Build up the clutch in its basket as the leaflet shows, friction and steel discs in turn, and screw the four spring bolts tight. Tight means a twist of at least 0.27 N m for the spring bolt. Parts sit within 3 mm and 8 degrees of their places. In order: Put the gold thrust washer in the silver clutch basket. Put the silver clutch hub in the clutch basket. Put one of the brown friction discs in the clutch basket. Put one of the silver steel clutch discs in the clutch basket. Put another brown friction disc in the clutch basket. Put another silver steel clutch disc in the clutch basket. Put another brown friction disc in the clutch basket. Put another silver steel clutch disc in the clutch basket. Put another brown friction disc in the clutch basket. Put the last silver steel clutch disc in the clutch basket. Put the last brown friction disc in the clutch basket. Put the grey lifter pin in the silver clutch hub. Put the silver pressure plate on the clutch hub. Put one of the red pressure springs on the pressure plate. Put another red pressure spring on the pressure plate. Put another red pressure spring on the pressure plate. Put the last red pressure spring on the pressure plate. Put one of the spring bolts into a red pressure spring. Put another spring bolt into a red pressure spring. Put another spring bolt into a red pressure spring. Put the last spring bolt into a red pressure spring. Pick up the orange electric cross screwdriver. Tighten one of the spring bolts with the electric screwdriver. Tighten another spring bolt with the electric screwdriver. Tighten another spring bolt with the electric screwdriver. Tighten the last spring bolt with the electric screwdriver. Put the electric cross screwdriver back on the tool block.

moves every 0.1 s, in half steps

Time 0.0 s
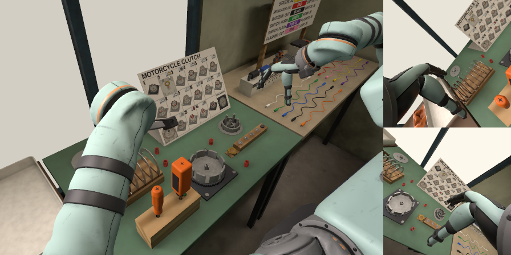C541 R563593393500600500443500582081t513490603i518589604m503590605e640555414 L469603341500600500557500418081t513510603i518411604m503411605e479586253

R503498500 L503496497
R504492499 L503490497e507480493
R506478497501500501500e508474489 L504478496501500501500e518446484
R507460496e514452480 L506462494e517436486
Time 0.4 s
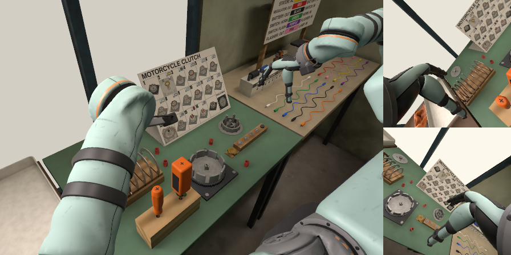C541 R563590393500600500443500582081t513490603i518589604m503590605e641553413 L469600341500600500557500418081t513510603i518411604m503411605e481580251

R508448494e513444479 L507448493e504452496
R504444496e511444480 L506442494e493468507
R500450500e508448483 L501448499e492474511
R500460503e507456487 L500460503e494472509
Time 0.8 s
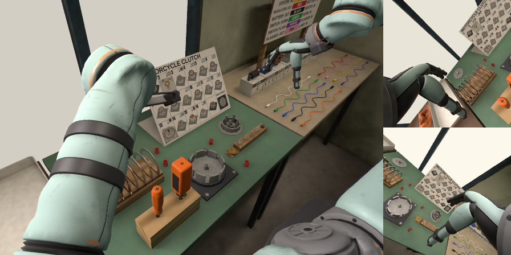C541 R564578392500600500443500582081t513490603i518589604m503590605e644540408 L469588340500600500557501418081t513510603i518411604m503411605e481570251

R501464504e507460490 L501464501e499470504
R504462501e506460491 L504462501e499470504
R504458499e506456489 L504458501e499464504
R503460500e504456490 L503460500e500464503
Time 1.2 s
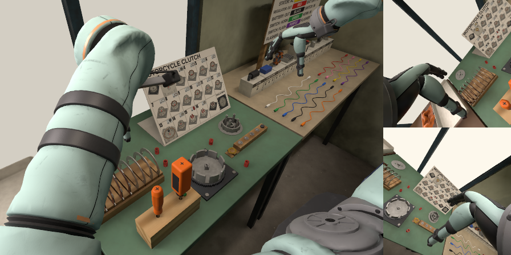C541 R564570392500600500443500582081t513490603i518589604m503590605e645530405 L469580341500600500557500418081t513510603i518411604m503411605e481563251

R501470501e501460493 L503468500e501464501
R501484501e501470496 L501482501e500470500
R501494501 Le500488503
R501498501
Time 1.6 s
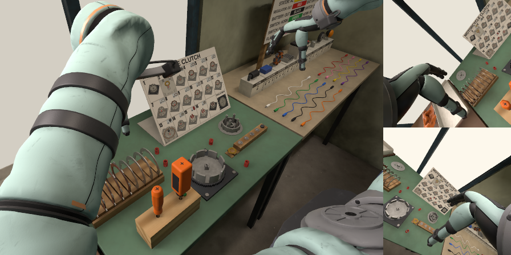C541 R563568393500600500443500582081t513490603i518589604m503590605e646523404 L469577341500600500557500418081t513510603i518411604m503411605e482556251

R501498501499500499500 L501496501500500500500
hold
hold
B503502504
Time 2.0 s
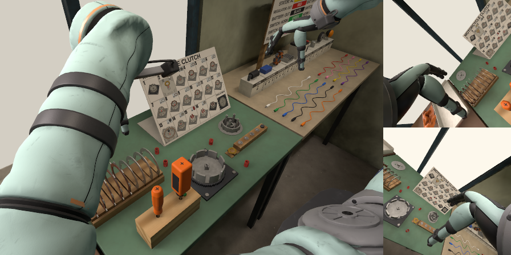C541 R563568393501600500443501582081t513490603i518589604m503590605e645524404 L469577341500600500557500418081t513510603i518411604m503411605e482557251

B512508518
B524516534
B531522544
B531522545
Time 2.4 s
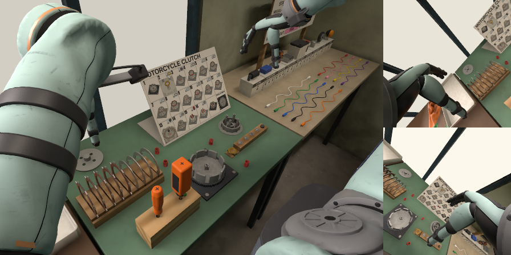C541 R542568392500600500434500575081t513490603i518589604m503590605e625524411 L454577330500600500566500425081t513510603i518411604m503411605e476557244

B524517535
B512508517
L530482490
R539488496
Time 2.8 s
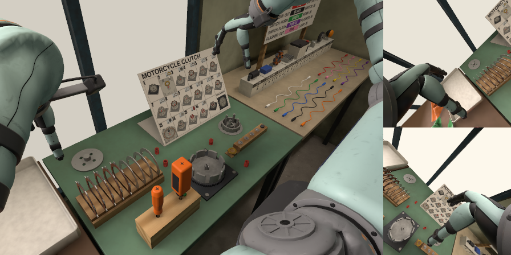C541 R531567390501600500431500572081t513490603i518589604m503590605e612524415 L446577324500600500569500428081t513510603i518411604m503411605e473556237

R521494502500500503500
L491502504499500498500
L478510504
hold
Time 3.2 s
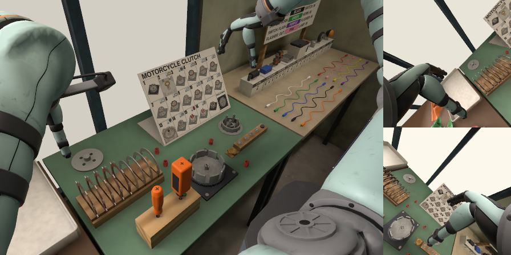C541 R531568391500600500431501572081t513490603i518589604m503590605e611524415 L446578325500600500569500428081t513510603i518411604m503411605e473557239

hold
hold
hold
hold
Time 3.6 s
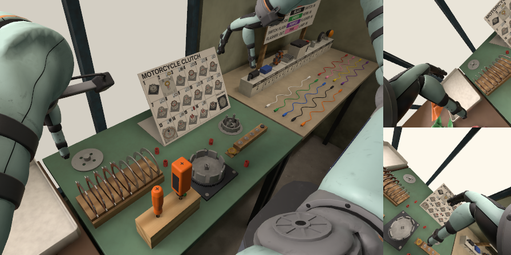C541 R533567391500600500431500572081t513490603i518589604m503590605e612524415 L447577325500600500569500428081t513510603i518411604m503411605e473557238

Ri499500500m500496500
Ri498500500m500476497
Ri496500500m501455480 L497500500
Ri496500500m501454466
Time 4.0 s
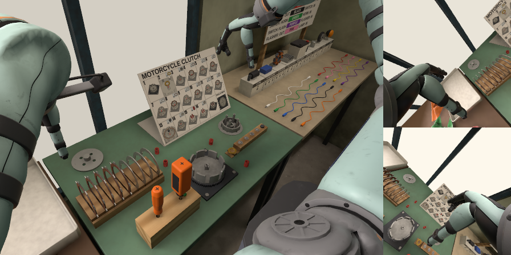C541 R531568391500600500431501572070t513490603i515589604m504555596e611524415 L446578325500600500569500428081t513510603i518411604m503411605e473557238

R506496498m501471462
hold
hold
Rm500499496
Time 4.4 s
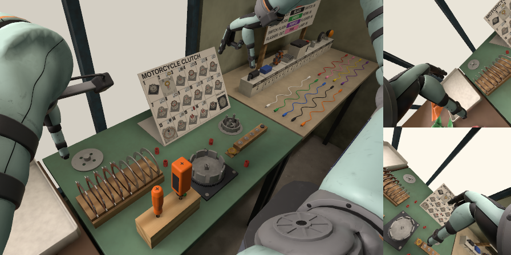C541 R532567391500600500431500572060t513490603i513588604m505537564e611524415 L447577325500600500569500428081t513510603i518411604m503411605e473557238

R503500500500502500500t500502501i500498501m500500498
R505514504500512500500t500507501i500493499
R512534509500524500500t500510498i500488494
R516552515502536499500t500512494i500488490
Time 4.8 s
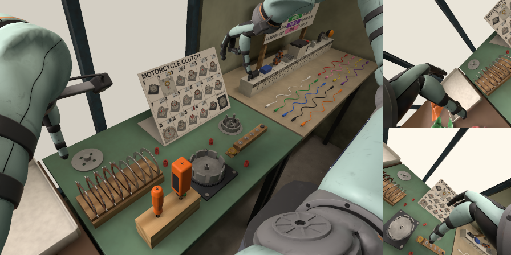C541 R533573392500600500441501581048t512496603i513577602m505537562e610524415 L446577325500600500569500428081t513510603i518411604m503411605e473557238

R519566519502546499500i500489488
R519572519503552500500i500497494
R517574520503552500500t497498492i500497495
R517574520500552500500i500498498
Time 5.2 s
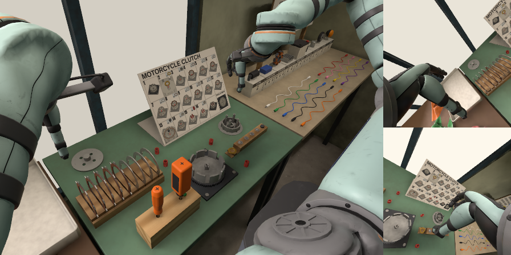C541 R536590397501600501476500597033t514508601i513570592m505537562e602527415 L446577325500600500569500428081t513510603i518411604m503411605e473557238

R519574519500552500500t499499487
R520574520503552500500t499501493
R520574520502552499500t500504495
R520574520502552499500t500503499i500498500
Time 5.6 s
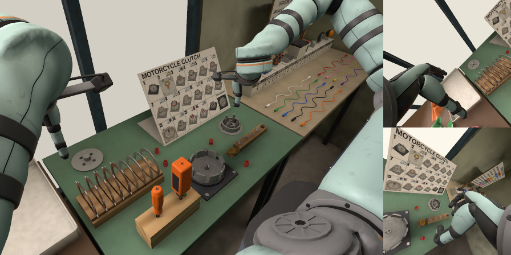C541 R540607401502600501517499599031t513509592i513568592m505537562e593535417 L446577325500600500569500428081t513510603i518411604m503411605e473557238

R517574520502552499500t500505501i501494499m500500499
R517572520503550500500t500501500i500499500m501500500e471564514
R519574519503550500500t500501499i500502500
R520574520500552500500t500500498m500500501
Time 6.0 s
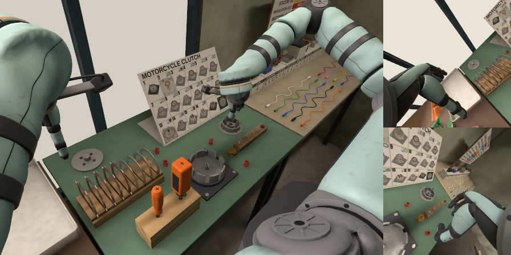C541 R543625406503600501554497584028t513511591i513566591m506537562e586549419 L446577325500600500569500428081t513510603i518411604m503411605e473557238

R520572520500552500500
R517574520501550502500
R517574520503550500500
R520574520503552500500
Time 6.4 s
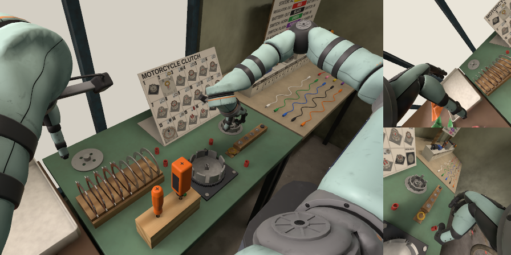C541 R547642410504600501583496556028t513511590i513568591m505537563e585564422 L446577325500600500569500428081t513510603i518411604m503411605e473557238

R519574519501552502500
R517574520501552502500e512580506
R518572521501550502500e515578504
R520572520501550502500e516574498
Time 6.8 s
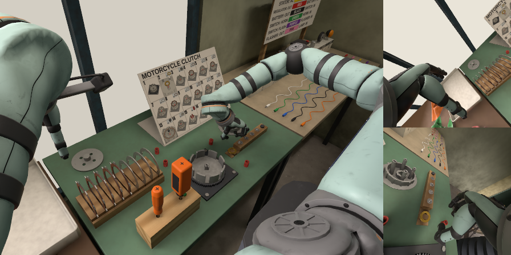C541 R550659415504600500598496518029t513511590i513568591m505537563e587581424 L446577325500600500569500428081t513510603i518411604m503411605e473557238

R519570519503550500500e512570493
R515552514503538500500
R509530508501520502500
R505514504500510503500
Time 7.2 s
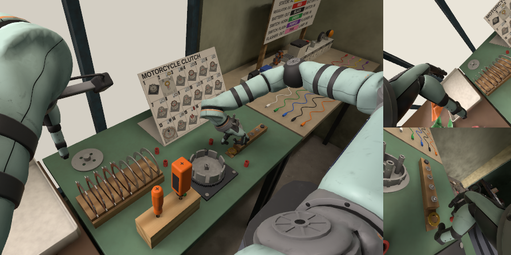C541 R552670418504600500600496494029t513511590i513568591m505537563e590592422 L447577325500600500569500428081t513510603i518411604m503411605e473557238

R503504500
R503500500500502500500
hold
hold
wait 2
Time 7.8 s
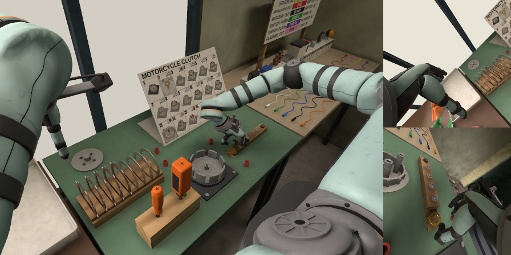C541 R552670418504600500600496492029t513511590i513568591m505537563e590593422 L446577325500600500569500428081t513510603i518411604m503411605e473557238

hold
R504494499
hold
hold
hold
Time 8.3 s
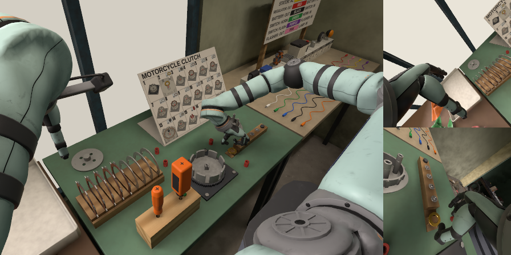C541 R553670418504600500600496492029t513511590i513568591m505537563e590593423 L446577325500600500569500428081t513510603i518411604m503411605e473557238

R507502502500496500500i500499500
R511508502500492500500
R510512500
R506516501
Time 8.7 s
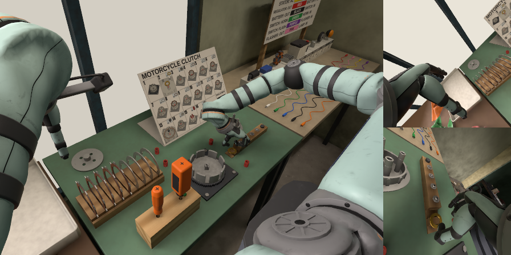C541 R554672418504600500600496496028t513511590i513567591m505537563e591594423 L446577325500600500569500428081t513510603i518411604m503411605e473557238

R503524500
R503528500
R504522499
R504512499
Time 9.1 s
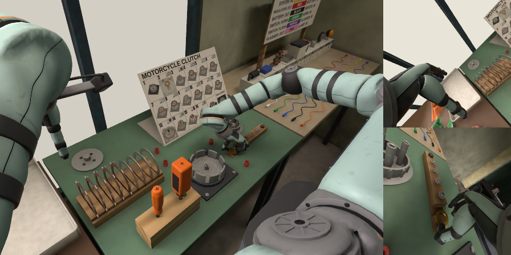C541 R554678418505600500600495496028t513511590i513567591m505537563e590597421 L446577325500600500569500428081t513510603i518411604m503411605e473557238

R503504500
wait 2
Rt500502500i500497500
Rt500505500i500495500
hold
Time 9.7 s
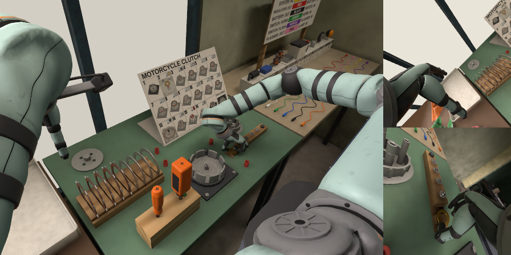C541 R554679418504600500600496496024t513514591i513564591m505537563e590598421 L446577325500600500569500428081t513510603i518411604m503411605e473557238

Rt501504500i501495500
Ri501495500
Ri501495500
Rt500501500i500495500
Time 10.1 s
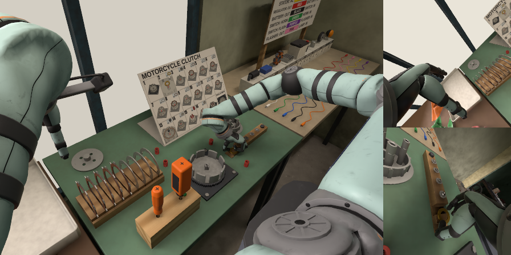C541 R554678418504600500600496496018t514517591i514558591m505537563e590598421 L446577325500600500569500428081t513510603i518411604m503411605e473557238

Rt500503500i500495500
Rt500504500i500495500
Rt500501500i500499500
Rt500503499i500497499m500500498
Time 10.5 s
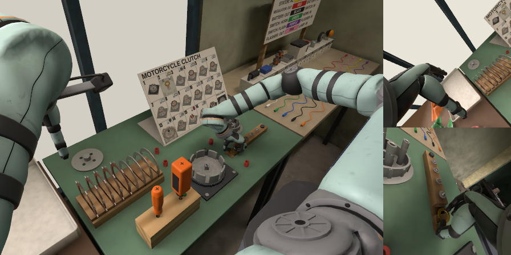C541 R554678418504600500600496496014t514519591i515554592m505537563e590598421 L446577325500600500569500428081t513510603i518411604m503411605e473557238

Rt501504499i501496499m500500497
hold
Rt500504499m500500497
Rt500504499i500497499m500500497
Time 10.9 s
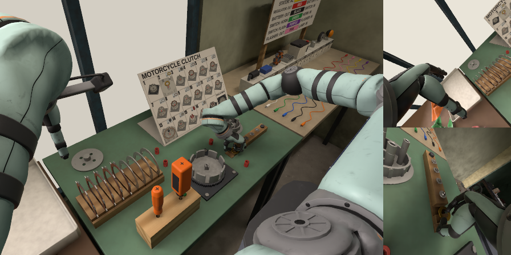C541 R554679418504600500600496496008t514523590i515551591m505537559e590598421 L446577325500600500569500428081t513510603i518411604m503411605e473557238

Rt500504501i500497501m500500503
Rt500504501i500497501
Rt500503501i500497501
Rt500503500i500495500
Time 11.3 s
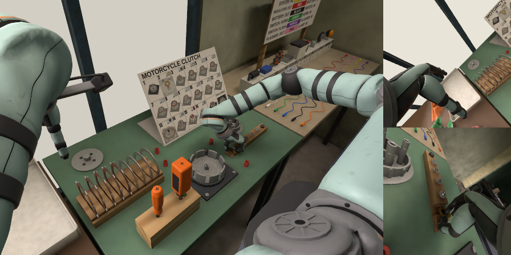C541 R554678418504600500600496496002t514527591i515547592m505537562e590598421 L446577325500600500569500428081t513510603i518411604m503411605e473557238

Rt500504500
Rt500504500i500495500
Rt500504500i500497500
Rt500497500i499508500
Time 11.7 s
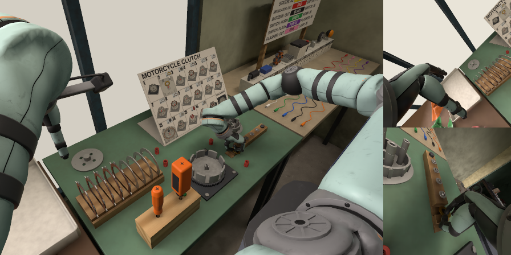C541 R554678418504600500600496496000t514530591i516544592m505537562e590598421 L446577325500600500569500428081t513510603i518411604m503411605e473557238

Rt500490500i498516499
Rt499483499i497524497
Rt498484500i498518499
Rt499489500i499509500
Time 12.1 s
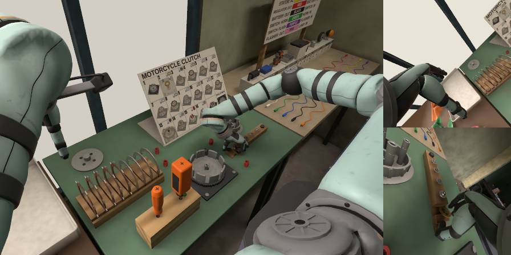C541 R554679418504600500600496496025t513515591i513567591m505537562e590598421 L446577325500600500569500428081t513510603i518411604m503411605e473557238

hold
R502490499
R497474500
R496464501
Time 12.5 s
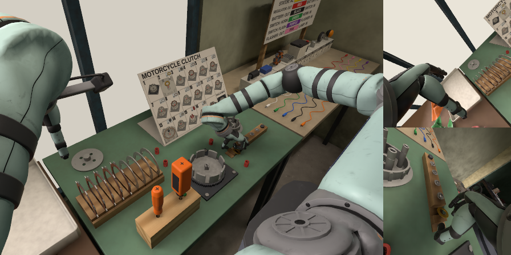C541 R553675418504600500600496496028t513511591i513567591m505537562e590596421 L446577325500600500569500428081t513510603i518411604m503411605e473557238

R497466500
R497472500498500501500
R499482498
R500492500
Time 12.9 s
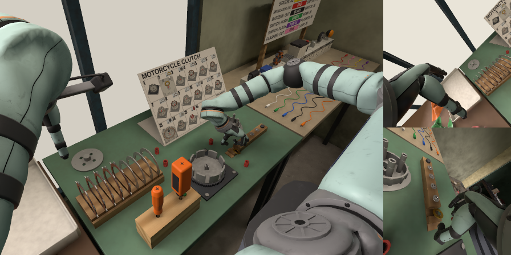C541 R552670418504600500600496496028t513511591i513567591m505537562e590592422 L446577325500600500569500428081t513510603i518411604m503411605e473557238

hold
hold
R507498500498512504500t500501500
R511498502495526506500
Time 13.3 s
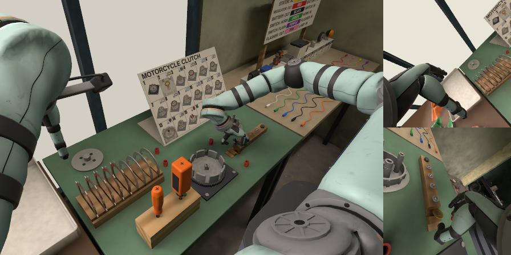C541 R553670418502600498599498489028t513512591i513567591m505537562e591593423 L446577325500600500569500428081t513510603i518411604m503411605e473557238

R515500504490538510500
R518500504490548513500
R520500503488550514500
R518500504488552514500
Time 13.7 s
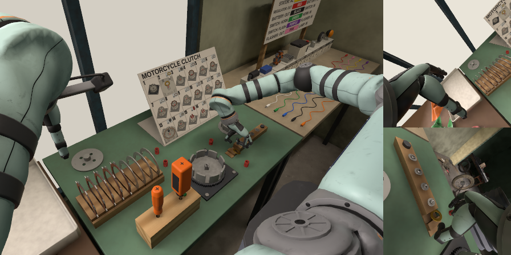C541 R556671419491599491589504455027t513512591i513567591m505537562e602597426 L447577325500600500569500428081t513510603i518411604m503411605e473557238

R517500503488552514500
R518500501488548514500e564534500
R514498502493536510500
R508498501495520506500
